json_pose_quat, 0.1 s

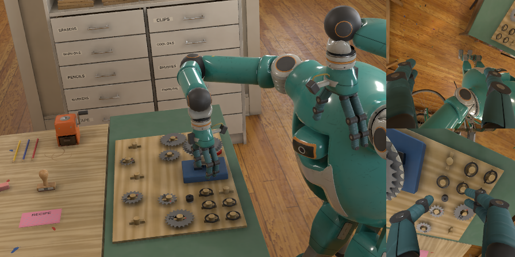R 399 -187 126, 0 2 -100, -6 100 2, 60, tips 0 -42 146, 12 35 147, -12 35 147. L 302 320 470, 0 0 -100, 0 -100 0, 126, tips 0 75 145, 12 -74 147, -12 -74 147. Base. Camera 1024 1226 1092, -34 -81 -47, -90 42 -7
{"right": {"position": [0.399, -0.187, 0.126], "rotation": [0.000, 0.028, -1.000, -0.010], "gripper": 0.060, "thumb": [0.000, -0.042, 0.146], "index": [0.012, 0.035, 0.147], "middle": [-0.012, 0.035, 0.147]}, "left": {"position": [0.302, 0.320, 0.470], "rotation": [0.001, -1.000, 0.000, -0.001], "gripper": 0.126, "thumb": [0.000, 0.075, 0.145], "index": [0.012, -0.074, 0.147], "middle": [-0.012, -0.074, 0.147]}, "base": [0.000, 0.000, 0.000]}

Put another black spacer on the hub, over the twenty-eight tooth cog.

{"right": {"position": [0.412, -0.155, 0.078], "rotation": [-0.001, 0.015, -1.000, -0.015], "gripper": 0.055, "thumb": [0.000, -0.042, 0.145], "index": [0.012, 0.033, 0.146], "middle": [-0.012, 0.033, 0.146]}}
